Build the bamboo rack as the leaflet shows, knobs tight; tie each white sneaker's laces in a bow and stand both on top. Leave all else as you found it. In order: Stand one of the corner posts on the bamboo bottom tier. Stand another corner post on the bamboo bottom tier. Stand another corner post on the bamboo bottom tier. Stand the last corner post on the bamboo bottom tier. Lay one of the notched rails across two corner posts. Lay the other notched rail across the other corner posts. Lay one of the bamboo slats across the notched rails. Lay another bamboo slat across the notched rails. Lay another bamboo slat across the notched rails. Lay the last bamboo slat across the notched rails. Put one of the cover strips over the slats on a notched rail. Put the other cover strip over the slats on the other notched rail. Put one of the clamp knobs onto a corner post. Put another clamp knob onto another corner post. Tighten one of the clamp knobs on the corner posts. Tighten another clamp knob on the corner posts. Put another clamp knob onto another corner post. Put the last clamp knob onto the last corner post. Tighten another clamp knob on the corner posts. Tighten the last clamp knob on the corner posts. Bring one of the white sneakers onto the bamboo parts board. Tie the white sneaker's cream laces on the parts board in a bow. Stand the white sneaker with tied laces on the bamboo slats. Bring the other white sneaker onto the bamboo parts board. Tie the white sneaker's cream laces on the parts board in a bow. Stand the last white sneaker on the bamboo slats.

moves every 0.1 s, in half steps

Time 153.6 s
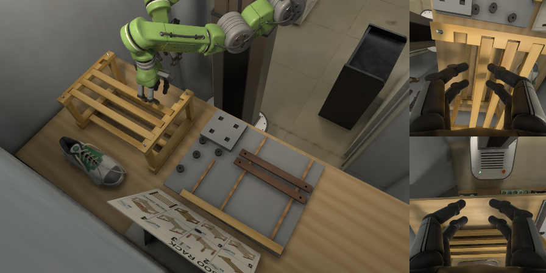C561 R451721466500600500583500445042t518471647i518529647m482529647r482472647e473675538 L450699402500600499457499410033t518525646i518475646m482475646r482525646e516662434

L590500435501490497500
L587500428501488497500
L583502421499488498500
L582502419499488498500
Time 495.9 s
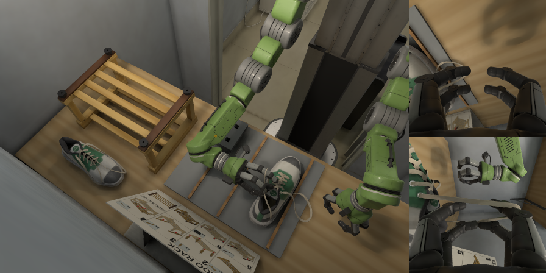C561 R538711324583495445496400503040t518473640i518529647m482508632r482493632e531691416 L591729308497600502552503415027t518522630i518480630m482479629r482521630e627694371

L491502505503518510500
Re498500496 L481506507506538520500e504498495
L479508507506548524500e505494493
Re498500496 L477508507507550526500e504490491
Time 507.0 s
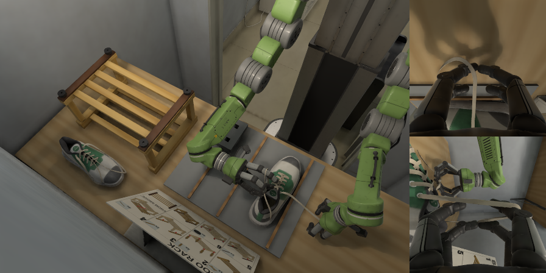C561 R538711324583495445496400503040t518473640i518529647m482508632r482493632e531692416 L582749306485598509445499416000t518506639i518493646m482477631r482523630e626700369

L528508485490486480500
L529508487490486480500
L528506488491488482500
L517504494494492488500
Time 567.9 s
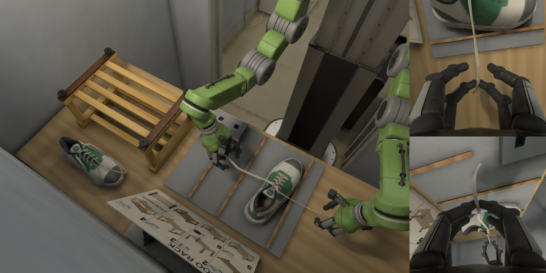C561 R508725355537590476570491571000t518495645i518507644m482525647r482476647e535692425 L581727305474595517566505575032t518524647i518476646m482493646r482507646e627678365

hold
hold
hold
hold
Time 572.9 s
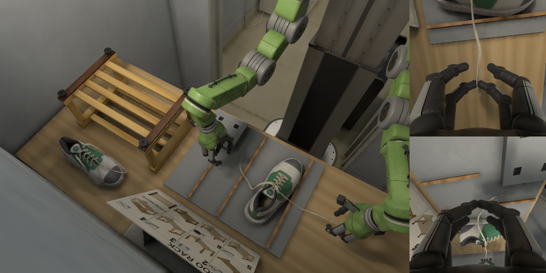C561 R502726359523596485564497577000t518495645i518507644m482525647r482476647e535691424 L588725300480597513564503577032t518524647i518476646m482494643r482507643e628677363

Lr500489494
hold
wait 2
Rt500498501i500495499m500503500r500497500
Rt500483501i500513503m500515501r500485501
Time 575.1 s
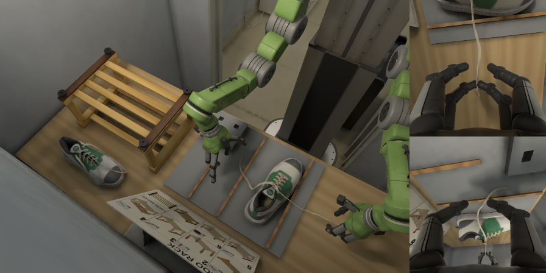C561 R508729354532592477563498578033t518476646i518524647m482586640r482414640e536695424 L588725300480597513564503577032t518524647i518476647m482494643r482506643e628677363

R557530457477498473500m500506497r500494497
R557530457477500473500
R557532457476500474500
R557532457476500474500
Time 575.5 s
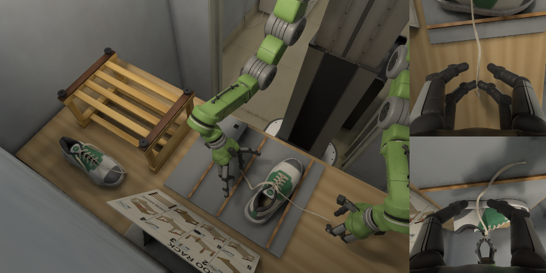C561 R520735344548580464562498579033t518476646i518524647m482592637r482408637e538700426 L588725300480597513564503577032t518524647i518476646m482494643r482506643e628677363

R552526462479500477500m500501500
R543522469483500480500
R525514483487500489500
hold
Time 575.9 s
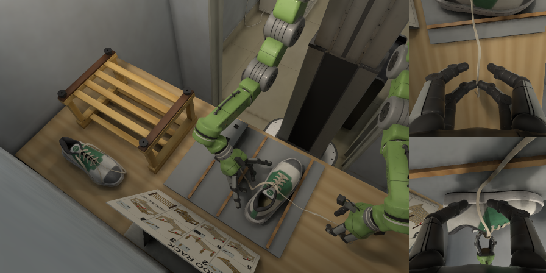C561 R528740337558568456561499579033t518476646i518524647m482593637r482408637e539702426 L588725300480597513564503577032t518524647i518476646m482494643r482506643e628677363

hold
R502498504t500501500
R503500501
R511508494500502500500
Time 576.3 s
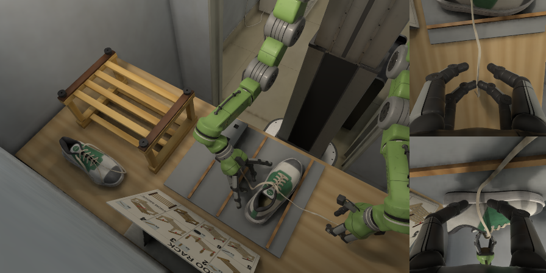C561 R529740337558567454561500579032t518476646i518524647m482593637r482408637e539702426 L588725300480597513564503577032t518524647i518476646m482494643r482506643e628677363

R519518488500504500500
R521524485500504500500
R519522485500504500500
R512512494
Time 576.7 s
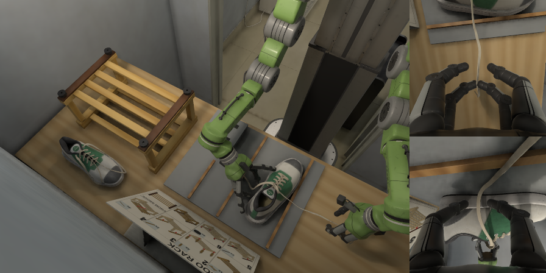C561 R532744333558567453563500578032t518476646i518524647m482595635r482408637e541703426 L588725300480597513564503577032t518524647i518476646m482494643r482506643e628677363

R507506501m500498501
R505504502m500499500
hold
Rt500509500i500490500
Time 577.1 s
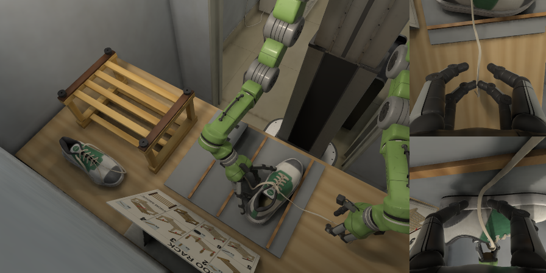C561 R532745333558567453563499578032t518477646i518524647m482596634r482408637e541703426 L588725300480597513564503577032t518524647i518476646m482494643r482506643e628677363

Rt500517499i500491501
R505502502498502501500t500515499i500490500
Rt500510499i500489499m500498501
Ri500490498m500498501
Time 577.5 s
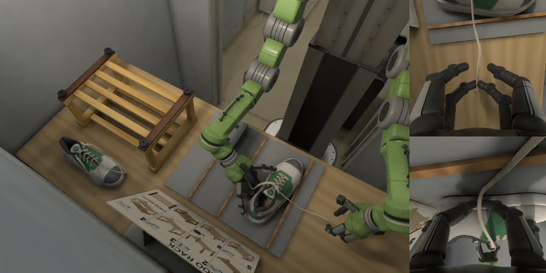C561 R533745333558567453563499578004t518493645i518513647m482597633r482408637e541703426 L588725300480597513564503577032t518524647i518476646m482494643r482506643e628677363

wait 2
Rm500498501
hold
Rm500499501
Rm500499501
Rm500498501
hold
R502500504499502503500m500497501
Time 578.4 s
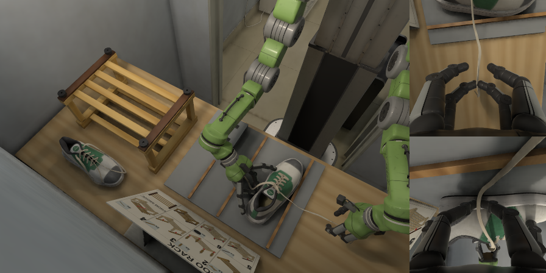C561 R533745333558567453563499578000t518494646i518508646m482597632r482408637e541703426 L588725300480597513564503577032t518524647i518476646m482494643r482506643e628677363

R492496511505496509500
R481494519510492515500m500497502
R474490520512490519500m500498501
R473492521512490519500
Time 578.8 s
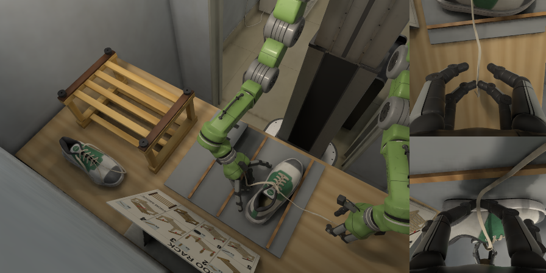C561 R529744337553575461559500581000t518494646i518508646m482593634r482408637e540702424 L588726300480597513564503577032t518524647i518476646m482494643r482506643e628677363

R471494522513492520500
R471496522513494520500
R473500523515496519500
R475504522515498521500
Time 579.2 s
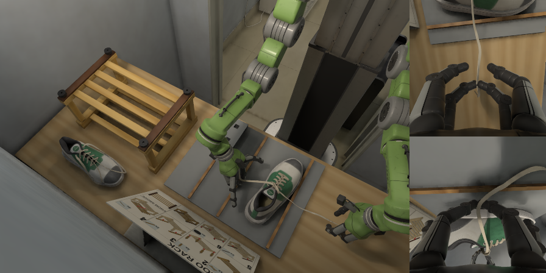C561 R523744341545584470556500583000t518494646i518508646m482593634r482408637e539700423 L588725300480597513564503577032t518524647i518476646m482494643r482506643e628677363

R474506520513500520500
R473506521513500520500
R473504521512500519500
R473504521511500517500
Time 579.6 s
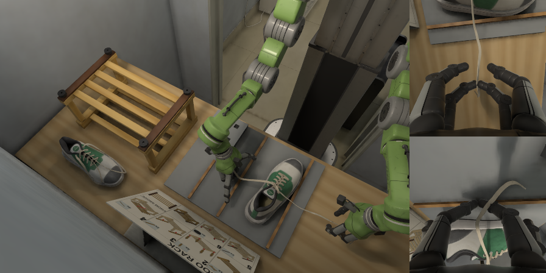C561 R516746346531593479556500583000t518494646i518508646m482593634r482408637e539700422 L588725300480597513564503577032t518524647i518476646m482494643r482506643e628677363

R473506521510500515500
R473506521510500515500
R473506521507500514500
R474506520506500512500
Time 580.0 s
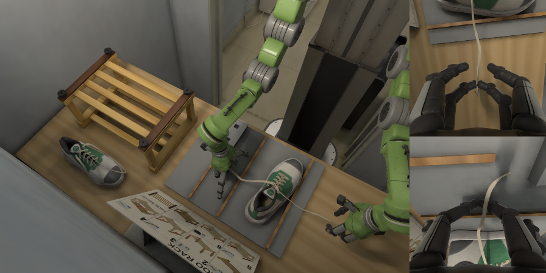C561 R510747350521597485556500583000t518494646i518508646m482593634r482408637e539700422 L588725300480597513564503577032t518524647i518476646m482494643r482506643e628677363

R485504515506500508500
hold
hold
hold
hold
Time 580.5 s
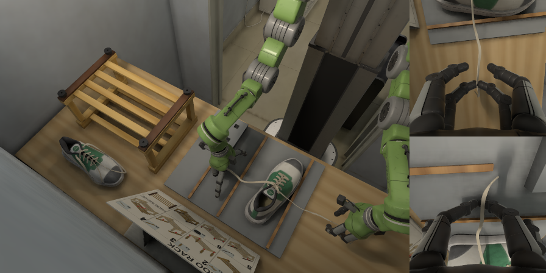C561 R508748351519597488556500583000t518494646i518508646m482593634r482408637e539700422 L588725300480597513564503577032t518524647i518476646m482494643r482506643e628677363

Rm500493506r500512507
Rm500483509
Rm500482509r500518509
Rm500482508r500518508
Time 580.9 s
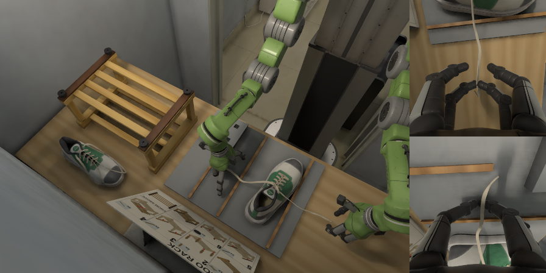C561 R508748351519597488556500583000t518494646i518508646m482577643r482423645e539700422 L588725300480597513564503577032t518524647i518476646m482494643r482506643e628677363

Rm500482506r500517506
Rm500481505r500513504
Rm500481504r500509502
Rm500481503r500507501
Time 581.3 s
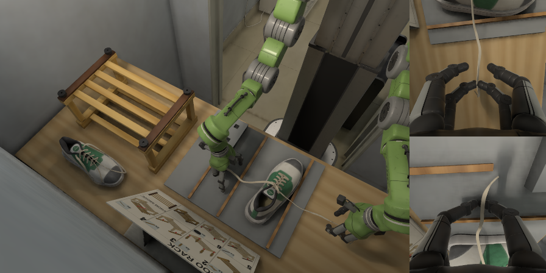C561 R508748351519597488556500583000t518494646i518508646m482555649r482439650e539700422 L588725300480597513564503577032t518524647i518476646m482494643r482506643e628677363

Rm500482501r500506500
Rm500486500r500506500
Rm500490499r500506500
Rm500493499r500506500
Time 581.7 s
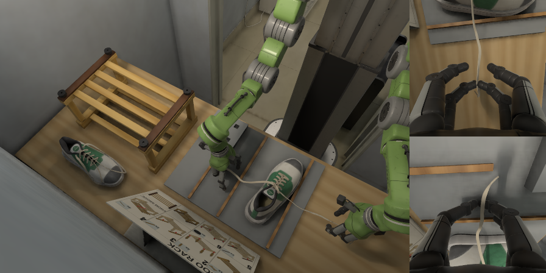C561 R508748351519597488556500583000t518494646i518508646m482539650r482445650e539700422 L588725300480597513564503577032t518524647i518476646m482494643r482506643e628677363

Rm500494498r500506500
R497500508505500497500m500495498r500505499
R496500513511500494500m500496498r500505499
R495498516512500494500r500505499
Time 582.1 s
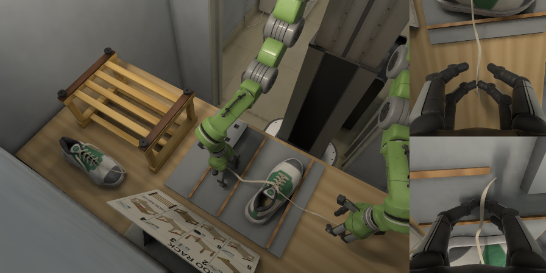C561 R508748353521597491556495583000t518494646i518508646m482532647r482452650e538699421 L588725300480597513564503577032t518524647i518476646m482494643r482506643e628677363

R493498517514498493500r500505498
R493498517514498493500r500505499
R495498516514500493500r500505498
R497498511r500505499
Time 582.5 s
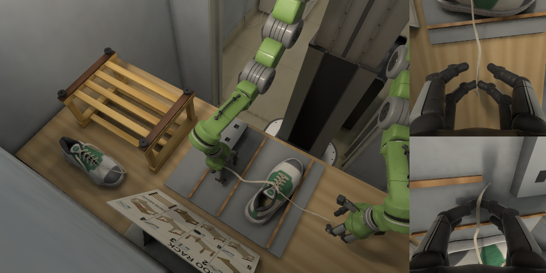C561 R507748356527596502555483582000t518494646i518508646m482531647r482460648e535696418 L588725300480597513564503577032t518524647i518476646m482494643r482506643e628677363

Rr500504499
Rr500502499
R502498504
hold
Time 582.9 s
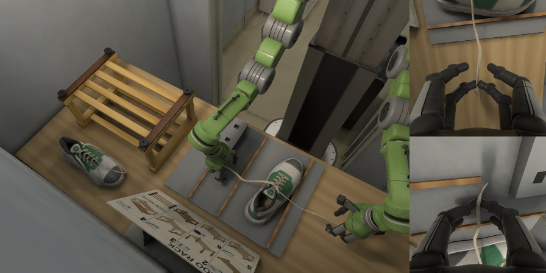C561 R507748357527596502555483582000t518494646i518508646m482531647r482462647e535695418 L588725300480597513564503577032t518524647i518476646m482494643r482506643e628677363

Rt500498501i500502501
Rt500497501
hold
hold
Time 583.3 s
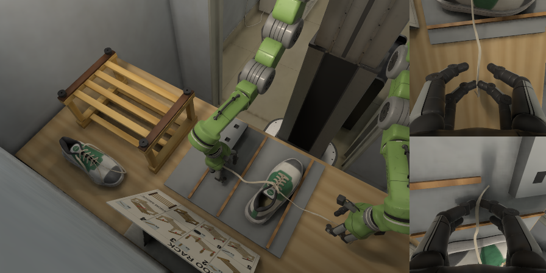C561 R507748357527596502555483582002t518491647i518510647m482531647r482462647e535695418 L588725300480597513564503577032t518524647i518476647m482494643r482506643e628677363

Rt500499500
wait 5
Rt500503499i500496499
Rt500514493i500489494
hold
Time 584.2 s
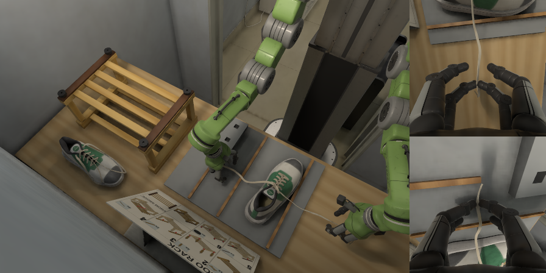C561 R507748357527596502555483582000t518494645i518507646m482531647r482462647e535695418 L588725300480597513564503577032t518524647i518476646m482494643r482506643e628677363

hold
Ri500490494
hold
Ri500489494
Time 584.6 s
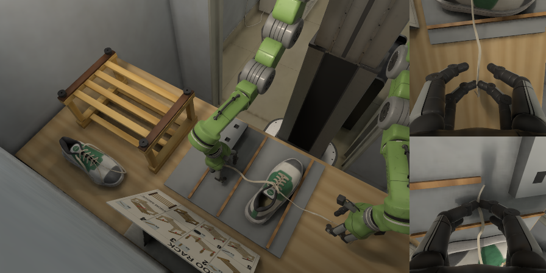C561 R507748357527596502555483582000t518497643i518508644m482531647r482462647e535695418 L588725300480597513564503577032t518524647i518476646m482494643r482506643e628677363

Ri500488494
Ri500488493
hold
hold
Lt500514500i500493500
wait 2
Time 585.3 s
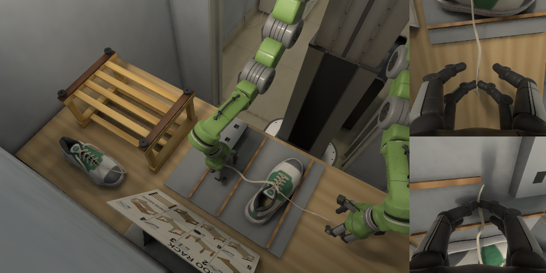C561 R507748357527596502555483582000t518497643i518508644m482531647r482462647e535695418 L588725300480597513564503577050t518536647i518470647m482494643r482506643e628677363

hold
hold
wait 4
R500482504492502502500 L503500501
R497464508483504502500 L505502497
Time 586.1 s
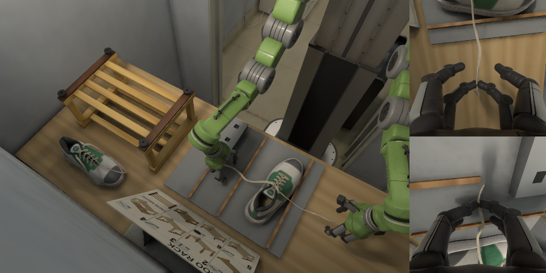C561 R507748357527596502555483582000t518497643i518508644m482531647r482462647e535696419 L588726300480597513564503577053t518538647i518469647m482494643r482506643e628677363

R497454511479504502500 L505504497
R497456511478504500500 L506504499
R494458510483506498500 L506502499
R489460510488506495500 L505502497
